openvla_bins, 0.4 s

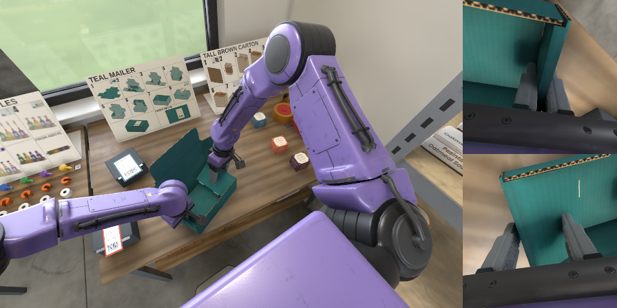R -49 81 766, -15 73 67, -57 49 -66, 58. L -172 227 699, -7 53 84, -58 66 -47, 13. Base. Head -32 54. Camera 743, 0 -58 -81

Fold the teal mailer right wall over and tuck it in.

128 135 138 161 148 114 136 128 128 128 128 128 128 0 128 128 128 128 128
